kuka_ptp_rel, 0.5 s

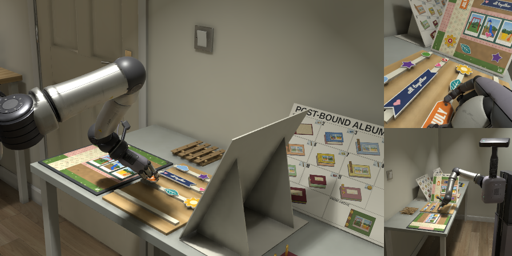R joints 114 34 29 111 63 82 23, 483 -276 845, 54 -20 -82, -34 -94 0, 27, tips 13 12 104, 13 65 105, 5 37 54, -8 36 48. Torso joints 759. Base. Camera -723 -888 1509, 87 35 -35, 38 -92 3

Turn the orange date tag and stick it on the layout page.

PTP_REL {A1 1.50, A2 -4.18, A3 1.64, A4 0.08, A5 -4.73, A6 -4.51, A7 -7.07}
GRIP(12.2)
SET_thumb({thumb_x -0.2, thumb_y -5.1, thumb_z 0.5})
SET_index({index_x -0.5, index_y 4.8, index_z 0.7})
SET_middle({middle_x 0.0, middle_y -0.1, middle_z 1.4})
SET_ring({ring_x 0.0, ring_y -0.6, ring_z 0.9})
